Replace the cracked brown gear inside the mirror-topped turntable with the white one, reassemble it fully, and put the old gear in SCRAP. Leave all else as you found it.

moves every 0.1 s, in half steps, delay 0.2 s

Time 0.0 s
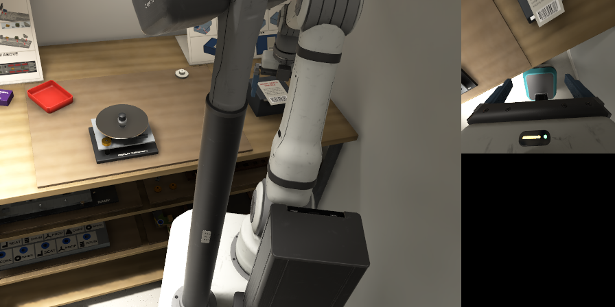C545 R555698507500600500600500495110e549587430

hold
B502500505
B509500517
B517501537
R497502503 B525501556
B531502574
R497500501 B535503586
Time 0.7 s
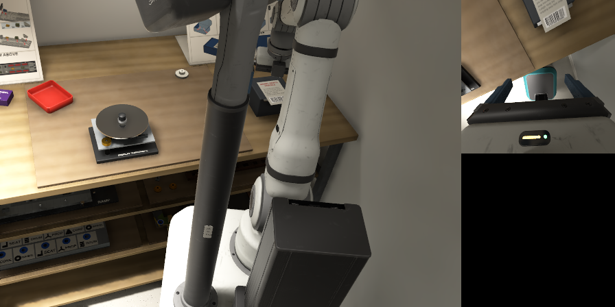C545 R547697514500600500600500500110e546587436

B535504592
B533505592
B530507581
B524509561
B515510536
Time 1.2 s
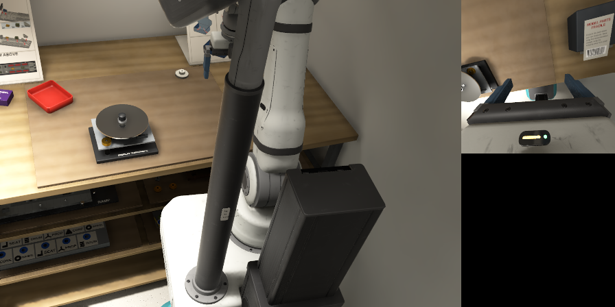C545 R514698528500600500596500526110e533587453

B506513508
R505498498
hold
R502500501
hold
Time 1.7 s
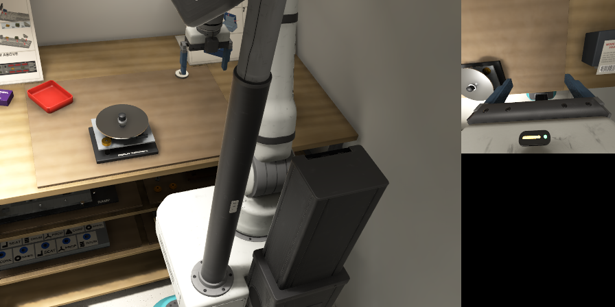C545 R506697530500600500594500533110e530587456

hold
hold
hold
R483500488500500500490 B500500500
R463498475500500500472
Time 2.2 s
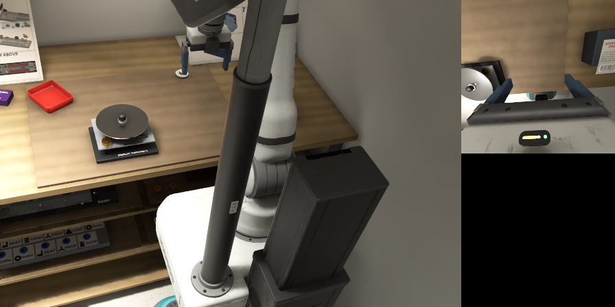C545 R506698530500600500594500533110e530587456

R440496458
R425494447500500500460
R415494440
R411494440500500500460
R411496440
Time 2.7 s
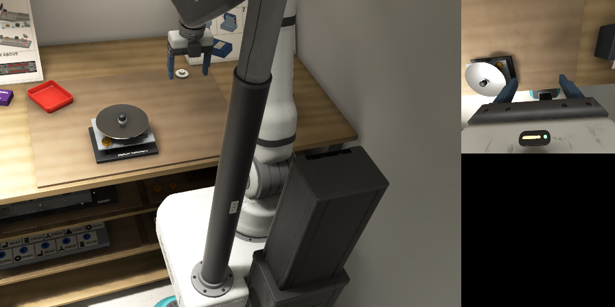C545 R490697519500600501594500533078e526586450

R412496438499498502466
R412500438
R412506438
R416520442
R427534452
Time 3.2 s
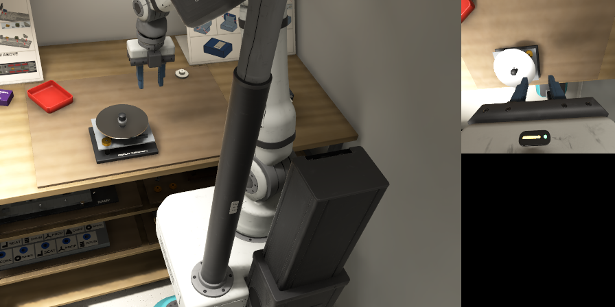C545 R468696504500600501594500534038e521586447

R452540470
R478538486
R494522495
hold
R500500500
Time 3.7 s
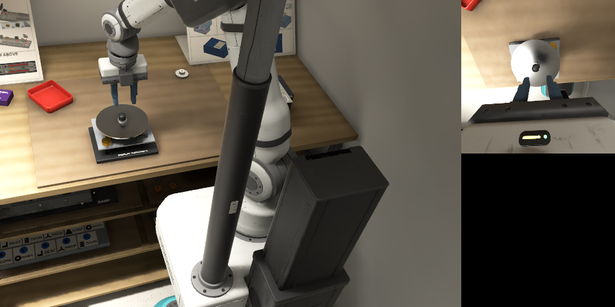C545 R455705495500600500594500534035e512589448

hold
hold
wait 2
R492512507
R485526513
R489536510
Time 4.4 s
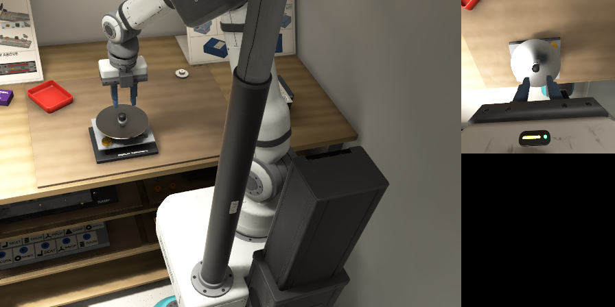C545 R455705495500600500594500534035e511590449

R496534505
R500520500
hold
hold
hold
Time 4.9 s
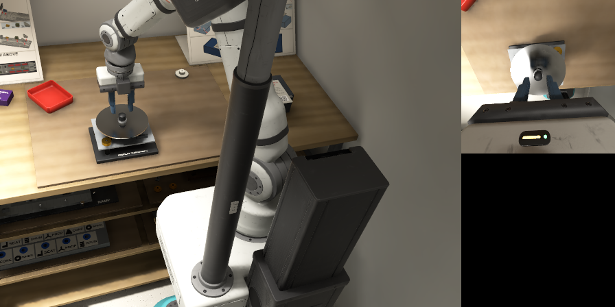C545 R452713497500600500594500534035e506592453

hold
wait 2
R500514500
R500528500
R500532500
R500526500
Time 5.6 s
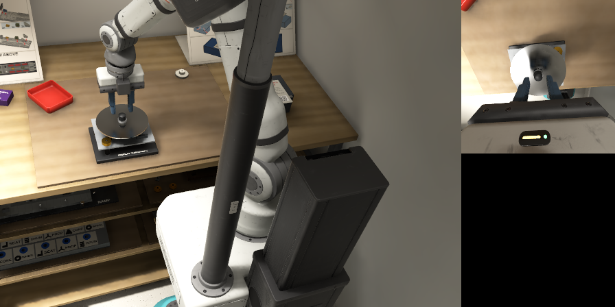C545 R453714497500600500594500534035e506592453

hold
R500504500
R500500500
R500500500500500500465
hold
hold
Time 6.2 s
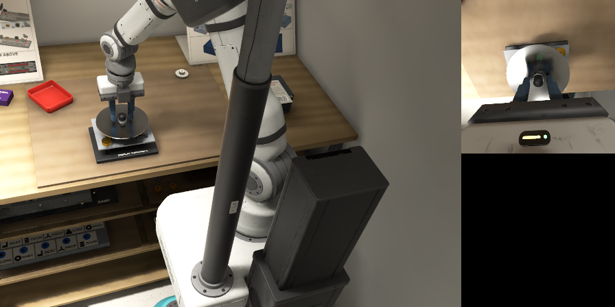C545 R453719497500600500594500534035e503594455

hold
hold
hold
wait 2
R500490500
R500482500
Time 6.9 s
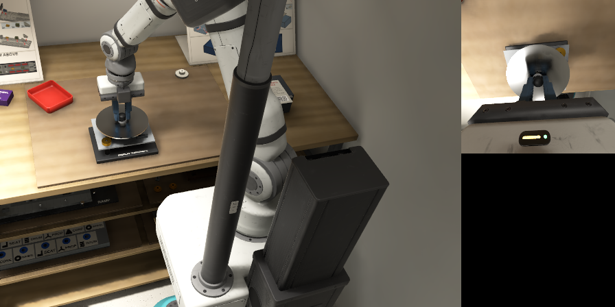C545 R453719497500600500594500534019e503594455

R500474500
R500480500
hold
R500496500
hold
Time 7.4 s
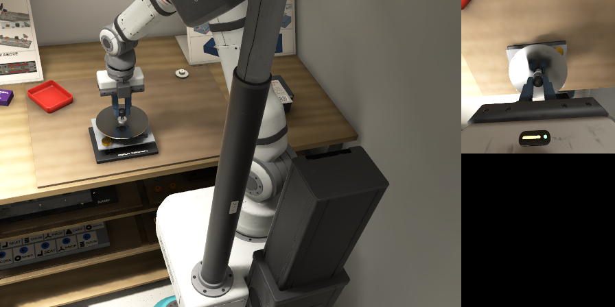C545 R452715497500600500594500534019e505593454

hold
R501500518
R501498538
R501498562
R499498581
R499510590
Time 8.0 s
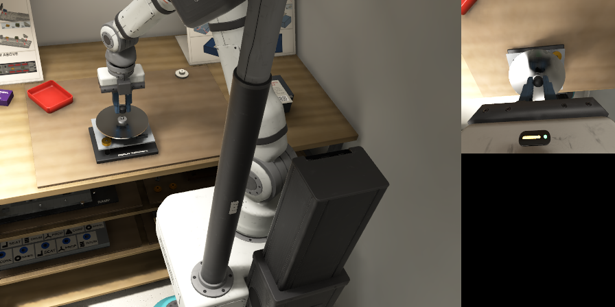C545 R453715502500600500594500534019e504594457

R499526590
R498548578
R499568561
R500582539
R500584524
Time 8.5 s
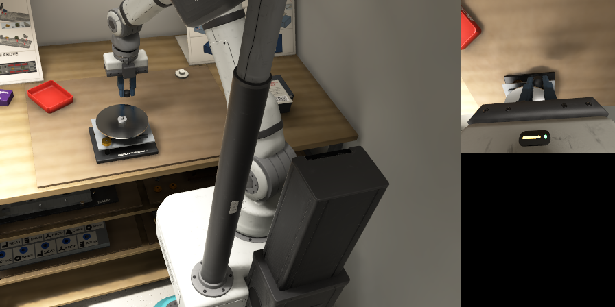C545 R452722524500600500594500534019e498605473

R500570511
R500550504
R500532500
R501522498
R500510500
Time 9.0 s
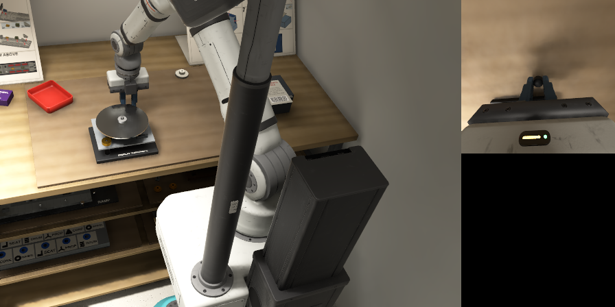C545 R452740529500600500594500534019e493614481

hold
hold
R500502500500500500516
hold
hold
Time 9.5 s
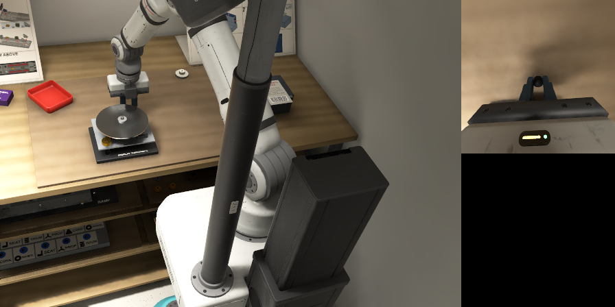C545 R452742529500600500594500534019e492614481

hold
hold
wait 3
R501478498
R502452496
R501422487
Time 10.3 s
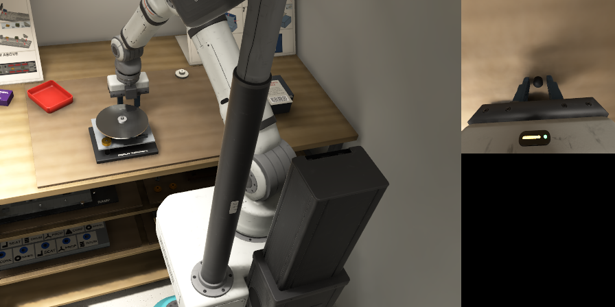C545 R452742529500600500594500534035e493614481

R500406476500500500503
R499400458
R500406441498500499504
R501422424
R501442410
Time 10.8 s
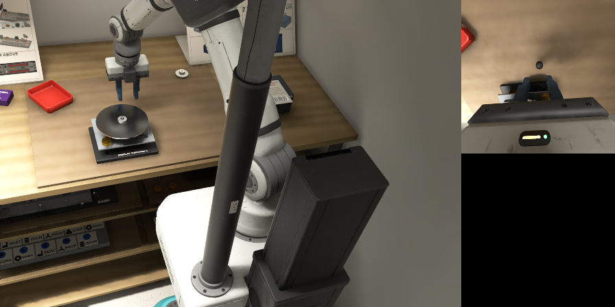C545 R452722524499600501594500534038e499603471

R500472403
R500498408500500500500
R502522437
R501532470
R500524491
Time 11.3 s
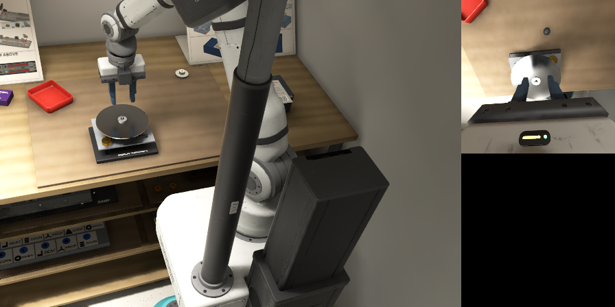C545 R452710501500600501594500534039e507592454

hold
hold
hold
hold
hold
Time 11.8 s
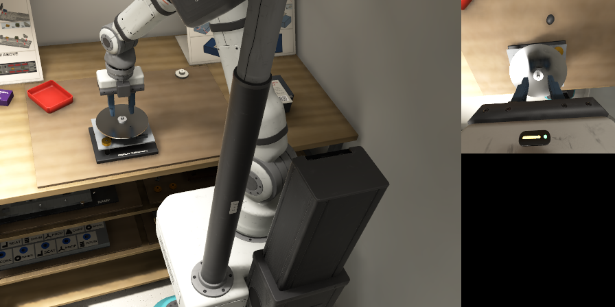C545 R453715497500600500594500534039e505593453

hold
R500514500
R500528500
R500532500
R500526500
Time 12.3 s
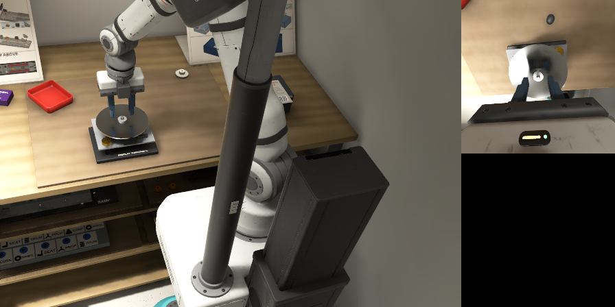C545 R452718497500600500594500534039e504594455

R500514500
hold
hold
R502500501500500500461
hold
hold
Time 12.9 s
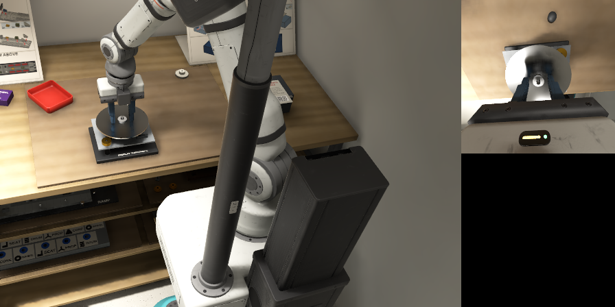C545 R452721497500600500594500534039e502595456

hold
hold
hold
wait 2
R501480498
R503462499
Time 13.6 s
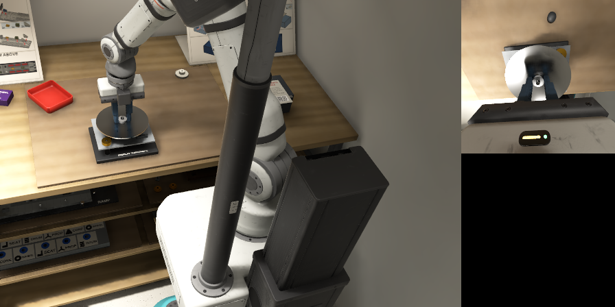C545 R453721497500600500594500534023e502595456

R514454504
R533462510
R561476521
R584492527
R596506530
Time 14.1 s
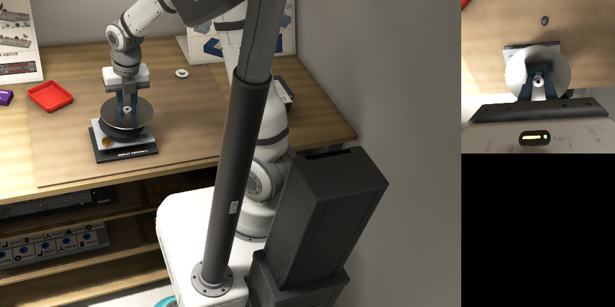C545 R460712499499600500594501534023e510591453

R600514532501500498500
R600522532
R597526533
R595532532
R594536529
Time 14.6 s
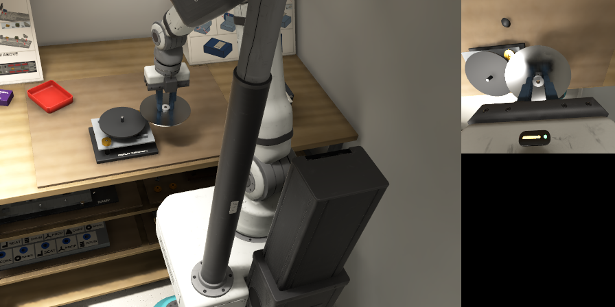C545 R486716508499600500594501534023e520589455

R592542529
R588550529
R582560528
R571564523
R548562515
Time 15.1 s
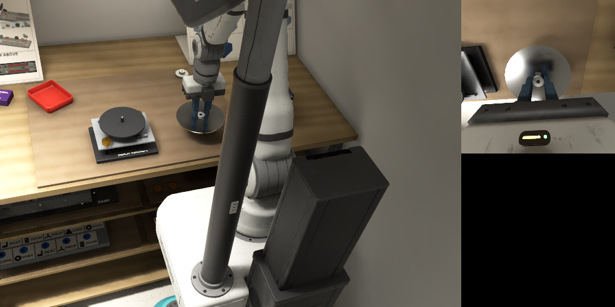C545 R510729515500600500594500534023e526592467

R526554510
R511538505
R504524502
R500512500
hold
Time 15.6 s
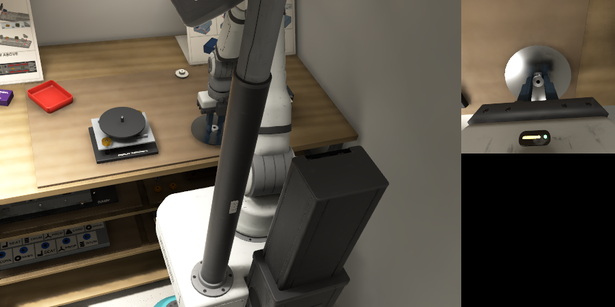C545 R517741518500600500594500534023e527599479

hold
R498502499500500500516
hold
hold
hold
R500500500
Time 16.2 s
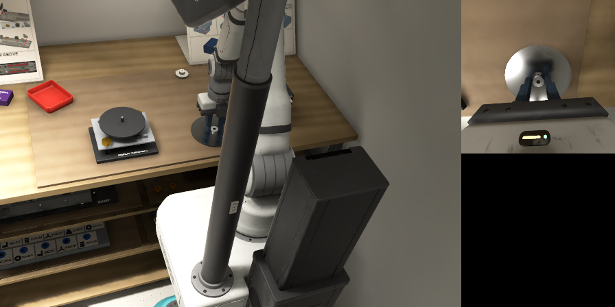C545 R517742518500600500594500534037e527599479

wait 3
R500482500500500500504
R496460500500500500522
R476442496
R453434492500500500536
R432436489
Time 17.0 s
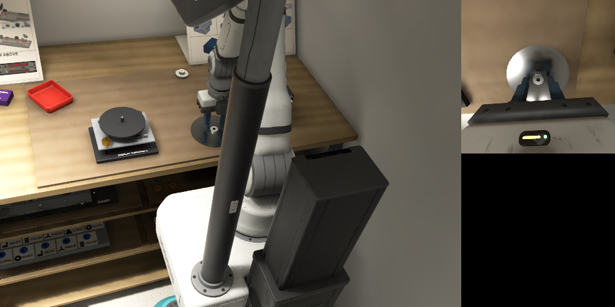C545 R517738518500600500594500534040e527597476

R420444488500500500530
R412454487
R407462487499500502524
R405468486
R405470486500500500516
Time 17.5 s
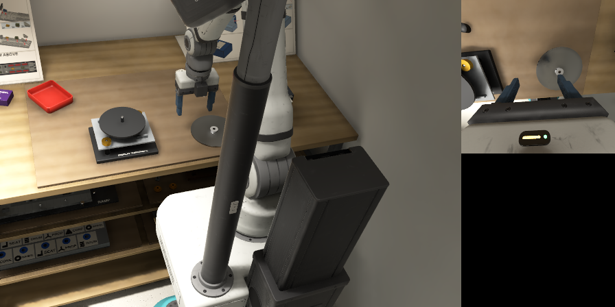C545 R496721514500600501594499534089e521590461

R403476487
R401480486
R401486486
R404492485
R407500487
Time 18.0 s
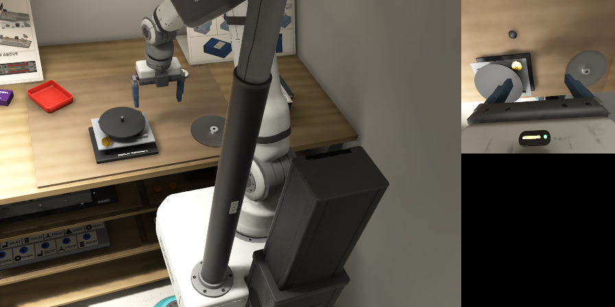C545 R470714511501600501594499534110e511592458

R415510488499500502500
R442522492
R471526496
R490516498
hold
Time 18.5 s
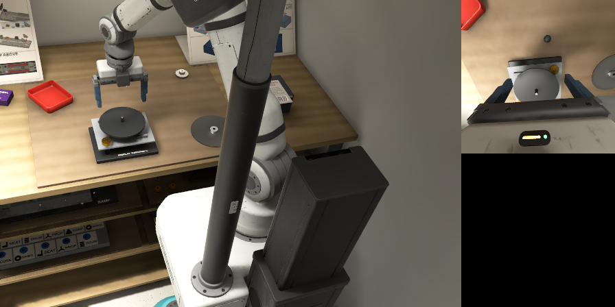C545 R449717508501600500594499534110e501597461

hold
hold
hold
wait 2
R502514501
R502528501
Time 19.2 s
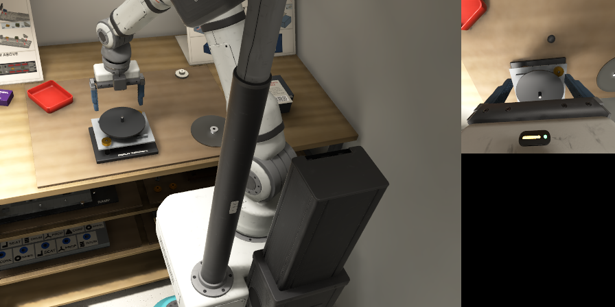C545 R449718507500600500594500534110e500597461

R501530498
R502524495
R504514491
R506506487
hold
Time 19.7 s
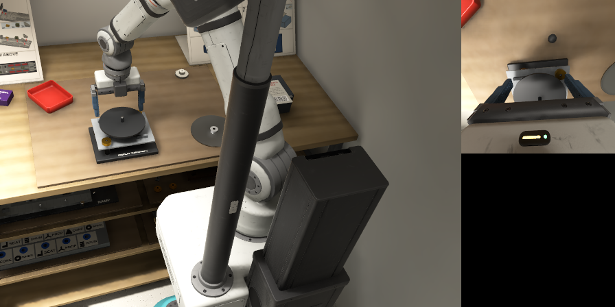C545 R449724507500600500594500534110e498599463

hold
R501500498
R501500498500500500482
hold
hold
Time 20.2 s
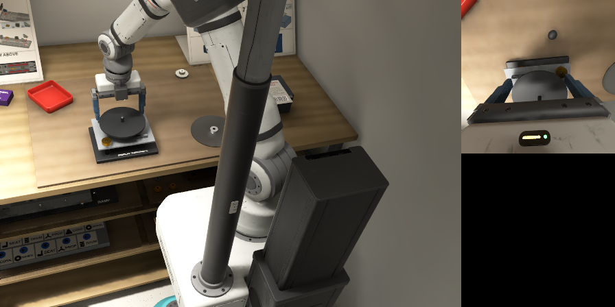C545 R449725505500600500594500534110e498599462

hold
hold
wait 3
R500490500
R500482500
R500472500
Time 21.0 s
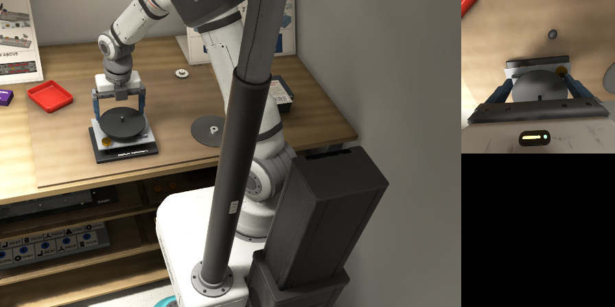C545 R449724505500600500594500533109e498599462

R500468500
R500464500
R498464504
R493468521
R483474543
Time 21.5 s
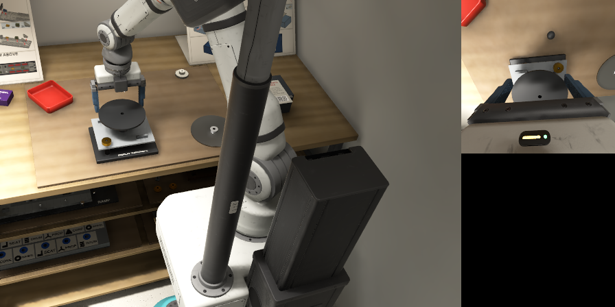C545 R449716505500600501594500534109e502596459

R471488568
R466504586
R464518594
R463526593500500500500
R463532591
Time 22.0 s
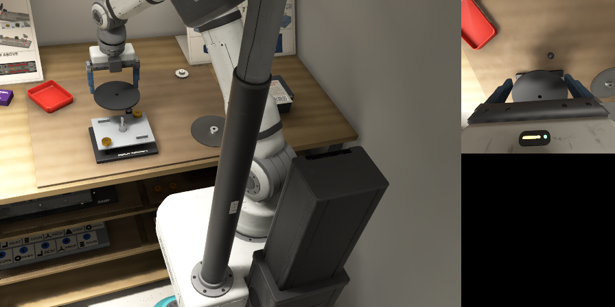C545 R442714524500600500594500534109e496603469

R464540589
R466546586
R468554580
R472562573
R475568561
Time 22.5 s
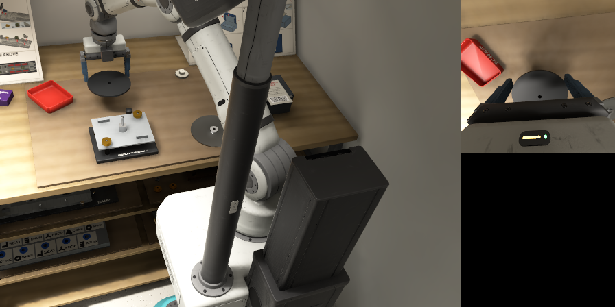C545 R433725548500600500594500534109e487623486

R483564538
R492552518
R498536505
R499522502
R500512500
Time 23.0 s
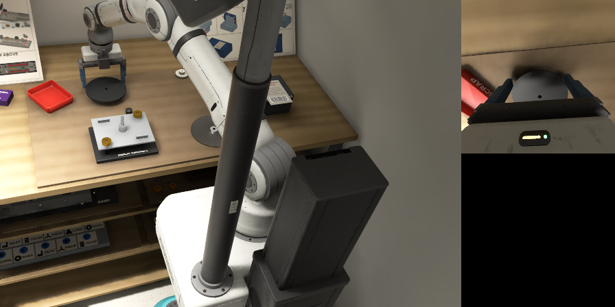C545 R429740557500600500594500534109e482637494

hold
hold
R501502498
R500500500500500500510
hold
hold
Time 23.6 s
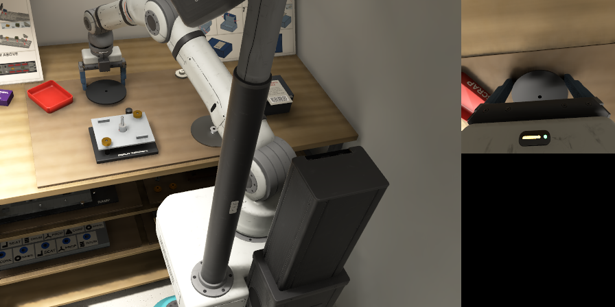C545 R429742557500600500594500534110e482639494

hold
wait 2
R498488505
R498476510500500500487
R502458501
R507442484500500500468
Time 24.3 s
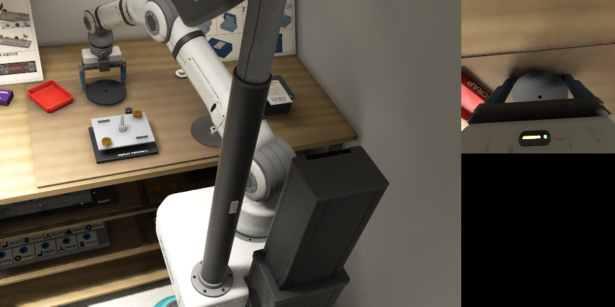C545 R429740558500600500594500534110e482639494

R515432456
R525434435500500500465
R532442420
R535450413500500500469
R535458408
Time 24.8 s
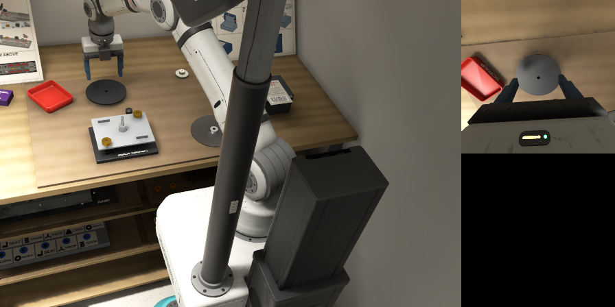C545 R433725548500600500594500534075e488620484

R536464406498500499474
R536470405
R538476405
R540482402
R539488404
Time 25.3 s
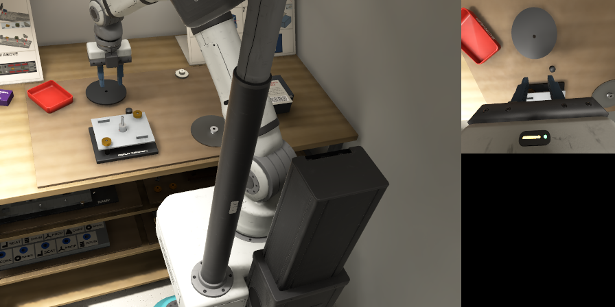C545 R442715523500600500594500534036e497602467

R536498406
R533508416
R522518442
R511524470
R504518491
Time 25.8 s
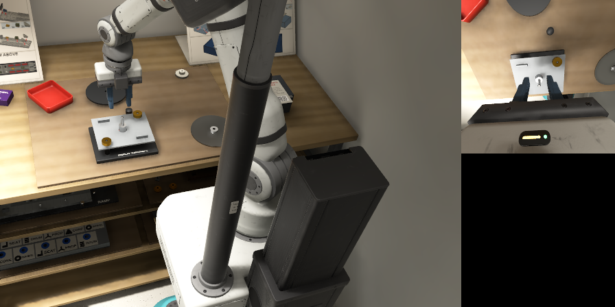C545 R452714499500600500594500534036e505593454

R501508498
hold
hold
hold
hold
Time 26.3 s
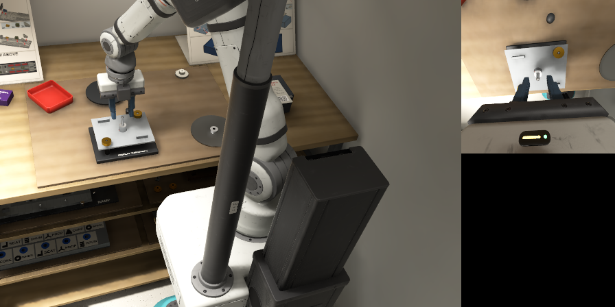C545 R453717497500600500594500534036e504594455

hold
R500516500
R500532500
R500540500
R500538500
R501534498
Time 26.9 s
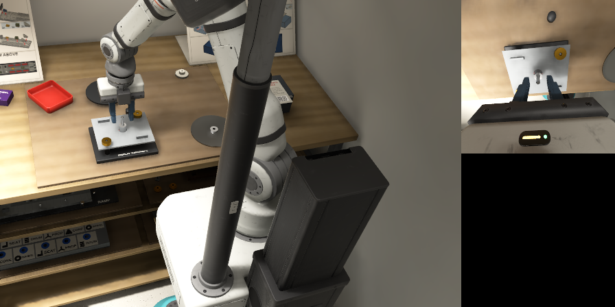C545 R452723497500600500594500534036e501596457

R500528500
R500516500
hold
hold
R500498500500500500464
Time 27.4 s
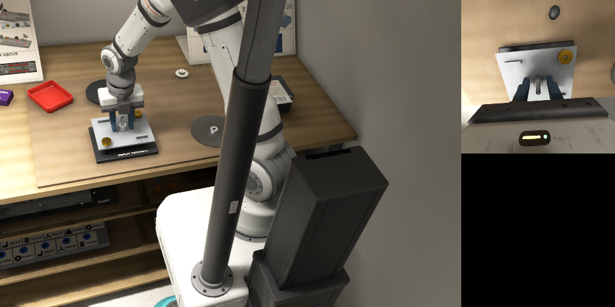C545 R453729497500600500594500534036e498598460

hold
hold
hold
hold
hold
hold
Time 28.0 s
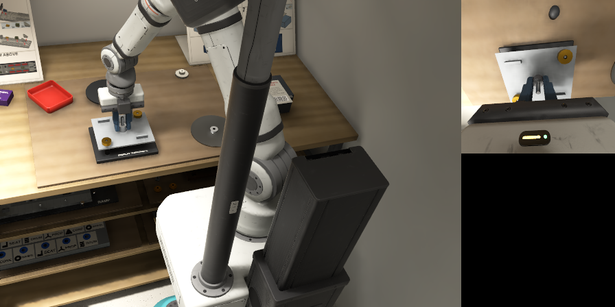C545 R453729497500600500594500534019e498598459

hold
R500478500
R500456500
R500436500
R499432502500502500500
R495438511500510500500
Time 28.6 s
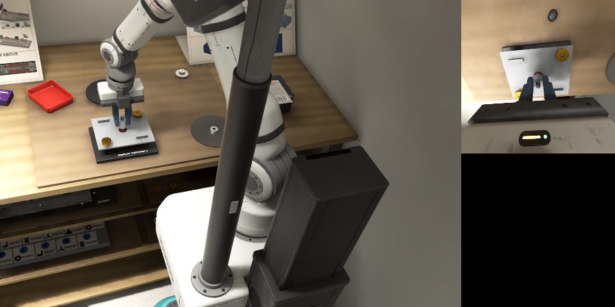C545 R452721497500600500594500534019e502595456

R489454524500526500500
R480484550500552500500
R469516574501574498500
R464546585501586498500
R465564583502586501500
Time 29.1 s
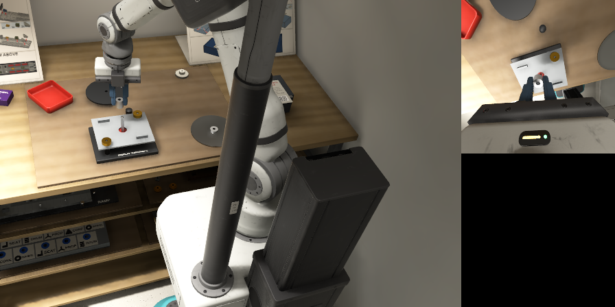C545 R448712507500600500600500498019e502596459

R471578570502576501500
R474586558502562501500
R483582538502540501500
R491568520502520501500
R498546505502508501500
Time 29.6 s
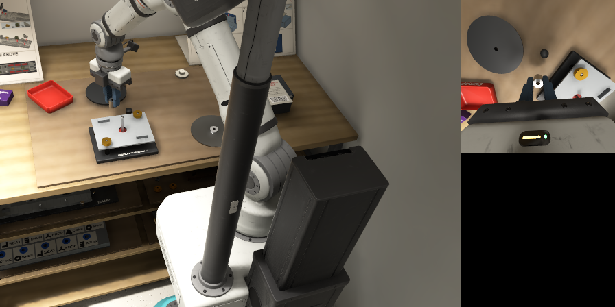C545 R441733524501600500580499440019e489612475

R500528500
R501514498
hold
hold
R500502500
